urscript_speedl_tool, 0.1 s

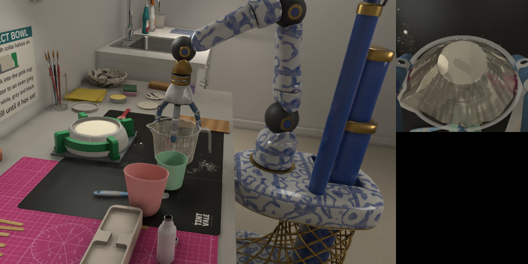R -26 440 989, -1 100 0, 84 1 -54, 142, tips 0 -78 147, 67 40 147, -76 44 142. Base. Camera 549, 4 41 91, 99 -10 0

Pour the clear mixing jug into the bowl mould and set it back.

speedl(in_tool([0.000, 0.000, 0.000, 0.00, 0.00, 0.00]), a=5)
rq_move(19)
set_thumb([0.020, -0.157, -0.006])
set_index([0.170, 0.110, 0.009])
set_middle([-0.179, 0.102, 0.000])
set_base([0.000, 0.000, 0.00])
